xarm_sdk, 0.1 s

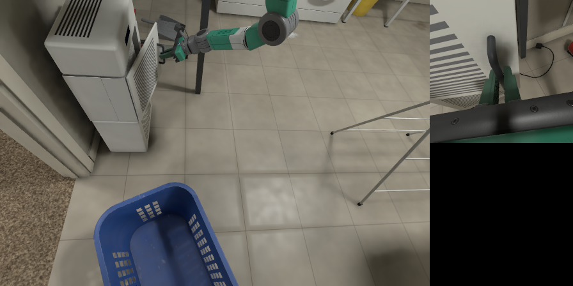R 300 -157 428, 84 -15 -52, -17 -98 0, 10. Base. Camera 198 710 1128, -14 -49 -86, -99 6 13
arm.set_servo_cartesian([300.3, -157.3, 427.8, 179.8, -58.6, -9.9])
arm.set_gripper_position(75)
base.move(0.0, 0.0, 0.0)

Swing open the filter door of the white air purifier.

arm.set_servo_cartesian([243.7, -132.6, 427.9, 181.1, -58.2, -19.5])
arm.set_gripper_position(2)
